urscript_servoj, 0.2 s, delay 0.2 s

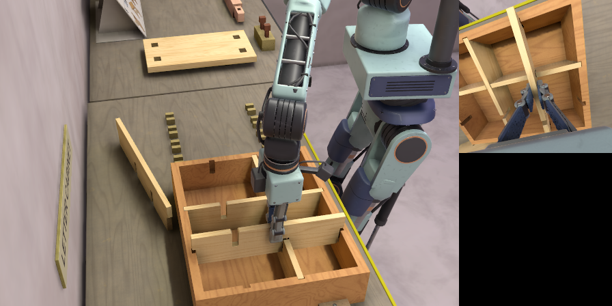R joints -46 64 29 61 -32 66 -113, 353 542 114, 2 -7 -100, -16 98 -8, 11. Torso joints 424. Base. Camera 462 1353 920, -2 -80 -60, -100 3 -1
servoj([-0.8106, 1.1154, 0.5082, 1.0601, -0.5575, 1.1505, -1.9711])
rq_move(234)
set_torso([0.424])
set_base([0.000, 0.000, 0.0000])

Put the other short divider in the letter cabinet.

servoj([-0.7734, 1.1403, 0.5113, 1.1310, -0.5657, 1.0182, -1.9692])
rq_move(255)
